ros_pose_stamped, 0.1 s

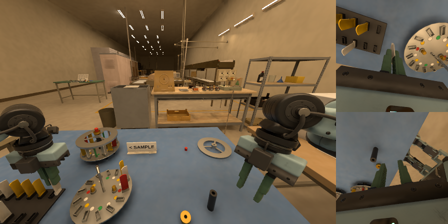R 414 -217 155, -12 24 -96, -87 -49 -1, 28. L 498 345 111, 0 1 -100, 7 -100 -1, 5. Base. Camera 228 -4 434, 93 -4 -35, -5 -100 0
right_pose: {position: {x: 0.4136, y: -0.2171, z: 0.1545}, orientation: {x: -0.855, y: 0.500, z: 0.115, w: 0.074}}
right_gripper: {position: 0.0284}
left_pose: {position: {x: 0.4982, y: 0.3449, z: 0.1106}, orientation: {x: -0.999, y: -0.037, z: 0.002, w: 0.005}}
left_gripper: {position: 0.0053}
base: {forward: 0.0000, left: 0.0000, turn_left: 0.000}

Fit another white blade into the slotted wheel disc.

right_pose: {position: {x: 0.4134, y: -0.2170, z: 0.1547}, orientation: {x: -0.855, y: 0.500, z: 0.115, w: 0.074}}
left_pose: {position: {x: 0.5241, y: 0.2953, z: 0.1184}, orientation: {x: -0.998, y: -0.059, z: 0.000, w: 0.005}}
left_gripper: {position: 0.0000}
